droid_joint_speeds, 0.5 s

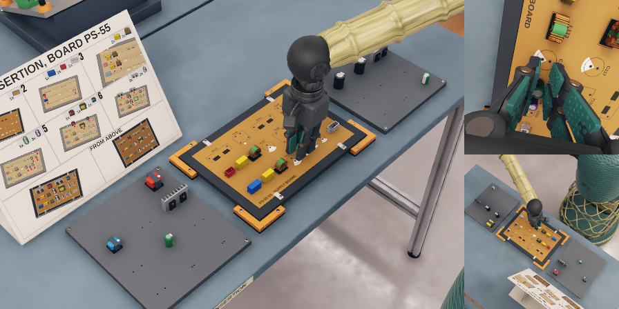R joints 124 33 66 113 -65 -76 -24, 636 -40 48, 0 0 -100, 100 9 0, 14. Torso joints 440. Camera -68 724 1102, 53 -44 -72, -63 -77 0

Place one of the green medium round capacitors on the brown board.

[0.00, 0.00, 0.00, 0.00, 0.00, 0.00, 0.00, 0.74, 0.000]
